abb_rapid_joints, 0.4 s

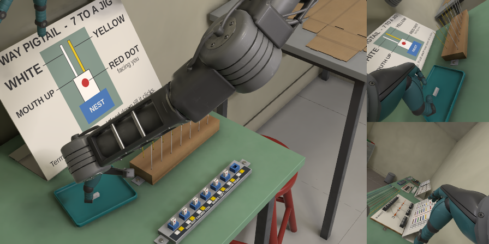R joints 8 7 -26 129 -8 -75 19, 517 -79 404, 41 7 -91, 90 16 41, 96, tips 15 -12 123, 21 106 124, 4 106 125, -13 107 122. L joints 59 13 -112 50 -44 43 62, 470 16 36, 14 -11 -98, 54 84 -2, 18, tips 17 -24 107, 17 -70 107, 6 -44 74, -10 -40 66. Torso joints 544. Base. Camera 830 818 941, -47 -61 -64, -79 62 -1
T_ROB_R: MoveAbsJ [8.4,7.5,-26.0,129.4,-8.1,-75.1,18.8], vmax, fine, tool0;
T_ROB_R: g_MoveTo 96.0;
T_ROB_R: Set_thumb [14.9,-12.1,123.1];
T_ROB_R: Set_index [21.1,105.7,124.2];
T_ROB_R: Set_middle [3.9,106.3,125.3];
T_ROB_R: Set_ring [-12.5,106.7,121.6];
T_ROB_L: MoveAbsJ [59.0,12.5,-112.5,50.4,-43.7,43.3,62.1], vmax, fine, tool0;
T_ROB_L: g_MoveTo 17.8;
T_ROB_L: Set_thumb [16.7,-23.9,106.9];
T_ROB_L: Set_index [17.0,-69.5,107.4];
T_ROB_L: Set_middle [6.4,-43.7,73.8];
T_ROB_L: Set_ring [-9.9,-40.4,66.0];
Set_torso [544.3];
Set_base [0.0,0.0,0.0];

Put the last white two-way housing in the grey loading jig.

T_ROB_R: Set_thumb [14.9,-12.0,123.1];
T_ROB_L: MoveAbsJ [62.6,17.3,-119.8,62.8,-42.1,20.3,90.3], vmax, fine, tool0;
T_ROB_L: Set_thumb [17.4,-23.8,106.7];
T_ROB_L: Set_index [17.1,-69.6,107.6];
T_ROB_L: Set_middle [6.4,-43.7,73.9];
T_ROB_L: Set_ring [-9.9,-40.6,66.5];
